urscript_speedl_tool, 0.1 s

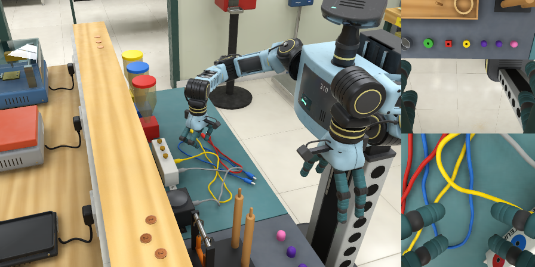R -5 821 1111, -1 100 0, -60 -1 -80, 39, tips 19 -27 112, 19 27 112, -19 27 112, -19 -28 112. L 259 523 557, 0 100 0, -31 0 95, 112, tips 19 66 131, 19 -66 131, -19 -66 131, -19 66 131. Base. Camera 1690, 0 57 82, 100 -1 0

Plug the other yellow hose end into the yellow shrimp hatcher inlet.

speedl(in_tool([-0.034, -0.067, 0.033, 0.01, -0.03, 1.10]), a=5) # right
rq_move(166) # right
set_thumb([0.000, 0.000, 0.000]) # right
set_index([0.000, 0.000, 0.000]) # right
set_middle([0.000, 0.000, 0.000]) # right
set_ring([0.000, 0.000, 0.000]) # right
speedl(in_tool([0.000, 0.000, 0.000, 0.00, 0.00, 0.00]), a=5) # left
rq_move(0) # left
set_thumb([0.000, 0.000, 0.000]) # left
set_index([0.000, 0.000, 0.000]) # left
set_middle([0.000, 0.000, 0.000]) # left
set_ring([0.000, 0.000, 0.000]) # left
set_base([0.000, 0.000, 0.00])
